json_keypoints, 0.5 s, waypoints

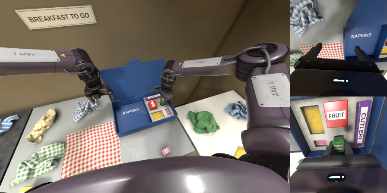R 522 -199 86, 0 0 -100, 98 18 0, 34. L 509 193 183, 0 0 -100, 0 -100 0, 110. Base. Head -8 52. Camera 131 -11 669, 61 -9 -79, -14 -99 0
{"right": {"points": [522.1, -199.6, 206.2, 495.2, -204.4, 86.3, 548.3, -194.5, 86.1]}, "left": {"points": [509.2, 192.5, 303.0, 509.0, 127.5, 183.0, 509.0, 257.5, 183.0]}, "base": [0.0, 0.0, 0.000], "head": [-0.139, 0.906]}

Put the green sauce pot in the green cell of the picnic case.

{"right": {"points": [523.6, -198.5, 204.1, 499.3, -202.7, 84.2, 547.1, -193.8, 84.0]}, "left": {"points": [509.2, 192.5, 302.8, 509.1, 127.5, 182.8, 509.1, 257.5, 182.8]}, "base": [-0.2, 0.1, 0.000]}
